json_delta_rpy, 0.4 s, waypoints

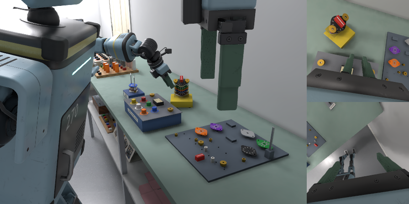R 398 -312 440, 0 0 -100, 0 -100 0, 110. L 368 525 162, 46 20 -87, 41 -91 0, 25. Base. Camera 325 -639 547, -3 93 -37, 100 2 -4

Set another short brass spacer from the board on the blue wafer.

{"right": {"position": {"x": -0.2, "y": 0.0, "z": 1.6}, "rotation": {"roll": 0.0, "pitch": -0.2, "yaw": 0.0}}, "left": {"position": {"x": 82.6, "y": -122.1, "z": -7.6}, "rotation": {"roll": 0.1, "pitch": 0.0, "yaw": 0.0}}}
